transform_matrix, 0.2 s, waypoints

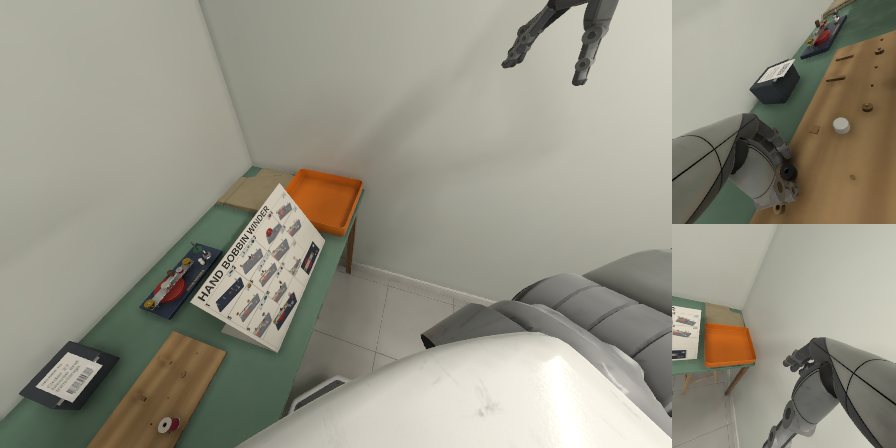R 383 -583 616, 0 0 -100, 100 0 0, 104, tips 9 -10 133, 25 112 135, 7 113 135, -11 113 131. L 231 558 26, 0 -1 -100, -99 -16 0, 34, tips 14 -25 134, 26 -75 135, 7 -75 135, -10 -43 71. Base. Camera 120 -35 736, 59 -29 -75, -45 -90 0
right matrix: 0.000 1.000 -0.001 0.383 1.000 0.000 0.001 -0.583 0.001 -0.001 -1.000 0.616; gripper: 0.104; thumb: 0.009 -0.010 0.133; index: 0.025 0.112 0.135; middle: 0.007 0.113 0.135; ring: -0.011 0.113 0.131
left matrix: 0.162 -0.987 -0.001 0.231 -0.987 -0.162 -0.005 0.558 0.005 0.002 -1.000 0.026; gripper: 0.034; thumb: 0.014 -0.025 0.134; index: 0.026 -0.075 0.135; middle: 0.007 -0.075 0.135; ring: -0.010 -0.043 0.071
base: 0.000 0.000 0.000

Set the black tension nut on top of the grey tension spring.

right matrix: 0.000 1.000 -0.002 0.383 1.000 0.000 0.002 -0.583 0.002 -0.002 -1.000 0.616
left matrix: 0.162 -0.987 -0.001 0.231 -0.987 -0.162 -0.005 0.558 0.005 0.001 -1.000 0.026; gripper: 0.029; thumb: 0.015 -0.029 0.134; index: 0.026 -0.071 0.135; middle: 0.007 -0.072 0.135
